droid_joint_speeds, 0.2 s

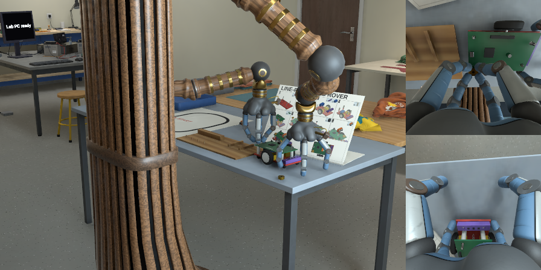R joints 69 54 -124 101 45 -70 -80, 499 -275 806, 0 0 -100, -66 75 0, 152, tips 0 -87 179, 85 0 179, 0 85 179, -85 0 179. L joints -79 7 46 99 -5 -103 164, 475 -53 870, 0 0 -100, 67 -74 0, 18, tips 0 18 179, 18 0 178, -1 -19 179, -19 0 179. Torso joints 563. Base. Camera -1030 -1512 1467, 61 74 -27, 77 -64 -1

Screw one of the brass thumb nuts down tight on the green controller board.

[0.00, 0.00, 0.00, 0.00, 0.00, 0.00, 0.00, 0.22, 0.000, 0.000, 0.000, 0.029, 0.000, 0.000, 0.000, 0.024, 0.000, -0.029, 0.000, 0.000, 0.01, 0.01, 0.00, -0.03, 0.00, 0.02, 0.00, 0.98, 0.000, 0.000, 0.000, 0.000, 0.000, 0.000, 0.000, 0.000, 0.000, 0.000, 0.000, 0.000, 0.000, 0.000, 0.000, 0.00]
